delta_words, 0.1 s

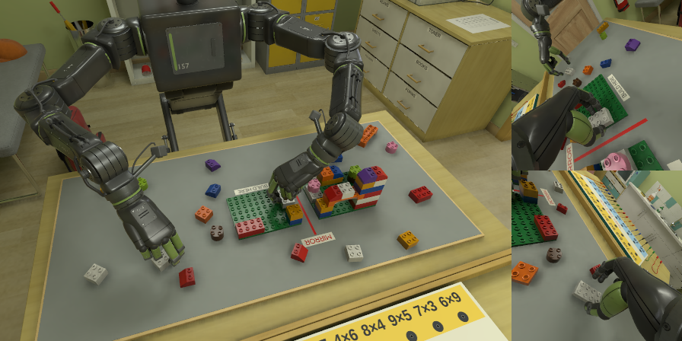R -187 615 369, -1 100 1, 74 1 -68, 48, tips 15 15 125, 24 78 125, 6 78 125, -10 40 66, -21 39 59. L 84 627 530, -1 100 0, 96 1 27, 25, tips 14 -28 123, 24 -68 125, 6 -68 125, -10 -43 56, -22 -42 51. Base. Camera 673, 1 71 70, 100 -1 0

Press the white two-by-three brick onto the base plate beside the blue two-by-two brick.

R right 0 close 1t500500500i500500500m500500500r500500500l500500500 L left 1 down 3 close 15t504463483i498519494m499519491r500500500l501500500 B500500500
